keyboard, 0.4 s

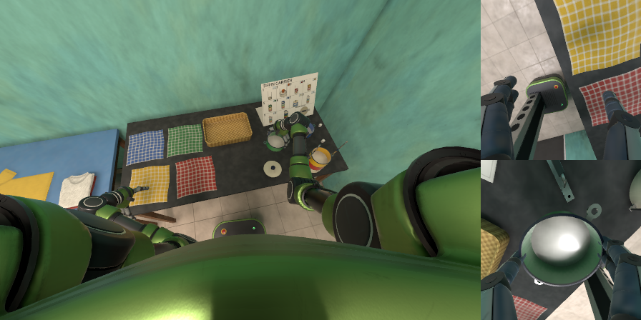R 224 830 539, 0 100 0, 77 0 -64, 111, tips 0 -64 146, 12 64 147, -12 65 147. L -496 798 152, 0 100 0, 24 0 97, 126, tips 0 75 145, 12 -74 147, -12 -74 147. Base. Camera 1002, 0 90 43, 100 0 0

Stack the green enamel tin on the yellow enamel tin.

R> d36 r66 s13 e1 x15
